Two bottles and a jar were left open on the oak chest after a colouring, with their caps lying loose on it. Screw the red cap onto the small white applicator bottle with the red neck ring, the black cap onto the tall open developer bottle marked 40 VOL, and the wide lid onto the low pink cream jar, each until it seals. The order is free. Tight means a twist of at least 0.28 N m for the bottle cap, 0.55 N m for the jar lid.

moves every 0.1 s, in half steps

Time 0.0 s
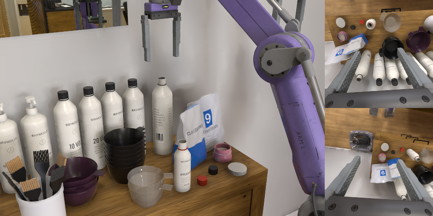C522 R584546490500600500415500447080e655537450 L497559480500600500415500447080e560545422

hold
R497514502496504501500 L508512504500490500500
R495534507488512504500 L522530508500476500500
R493558513479522506500 L538552513500460500500
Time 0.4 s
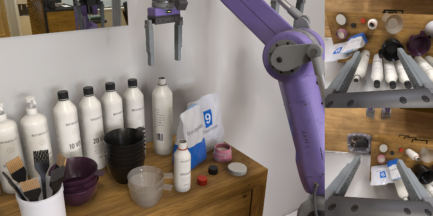C522 R583551491498600494412496453080e657536450 L500563481500600500422500438080e564542419

R491578517471530508500 L554570516500446500500
R486592521468536511500 L562582520500436500500
R483596524466538512500 L565586520500432500500
R480598523465538510500 L566586522500432500500
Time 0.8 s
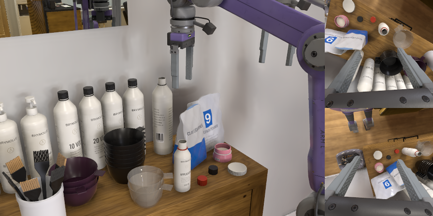C522 R580571495486595472404480480080e661536446 L513581485500600500458500409080e577537409

R480596523465536510500 L566586522500432500500
R482596525465536510500 L564588523502430499500
R483596527465538510500 L564588523502430499500
R481596528465538510500 L566588522502430499500
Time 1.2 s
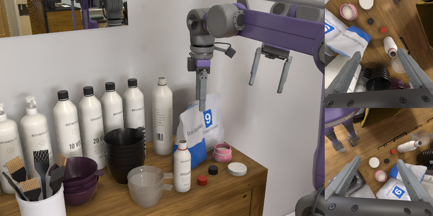C522 R576592501469583454405472513080e659536446 L527600490499600500508500400080e582536402

R480596529466538512500 L565586520499430498500
R479596532466538512500 L565586520499430498500
R481596533465536510500 L564588523500430500500
R479596535466534509500 L564588523502430499500
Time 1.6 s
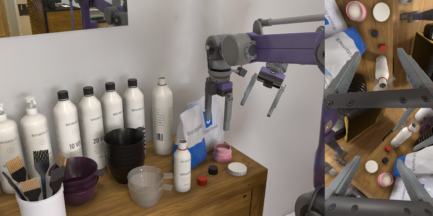C522 R572612507449566445415473546080e654537455 L541619495499600500556500417080e582536401

R479596537469534509500 L564586523502430499500
R479596537469534509500 L565586520502430499500
R480596539469534509500 L565588520500430500500
R480594542471532508500 L556590519500432500500
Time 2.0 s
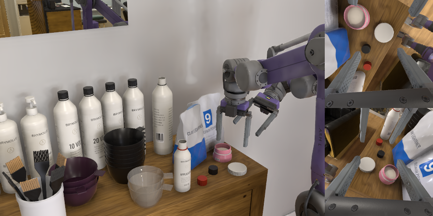C522 R567633516431549447432481571080e646543472 L555638499499600500590501455080e581537406

R478594543471532508500 L544592516500434500500
R478594543471532508500 L529580510500442497500
R481590541471530508500 L514562504500456497500
R486574534477526506500 L503538500500474500500
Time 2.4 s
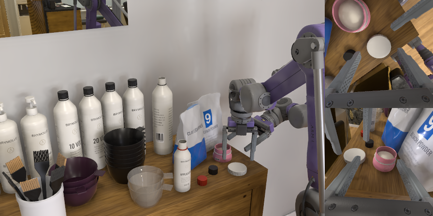C522 R563652524417533455451495587080e638557493 L560653501500600500600500492080e579539416

R490556526484520505500
R493532513490512503500
R497514505
L500500500
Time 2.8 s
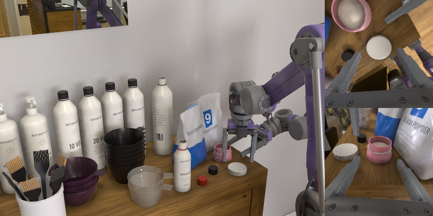C522 R561658527413529459457500590080e636564500 L560654501500600500600500494080e578539417

hold
hold
R488502494 L500510500
R469506487 L500528500
R457510481 L498540501
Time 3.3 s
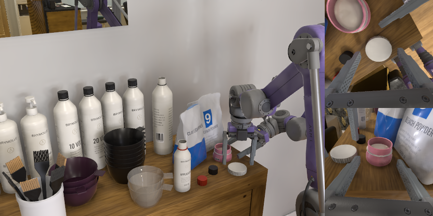C522 R557659525414529459457500590080e634565500 L560658501500600500600500493080e578540419

R453510479 L498540501
R457510481 L500526500
R462508482 L500510500
R474506487 L500502500
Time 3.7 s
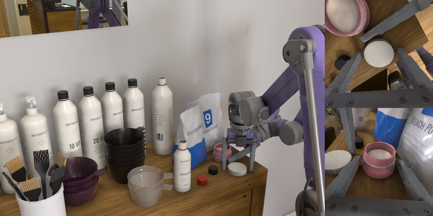C522 R548661521414529459457500590080e629566499 L560663501500600500600500493080e577541423

R488502494
hold
R500500500500500500473 L500500500500500500471
hold
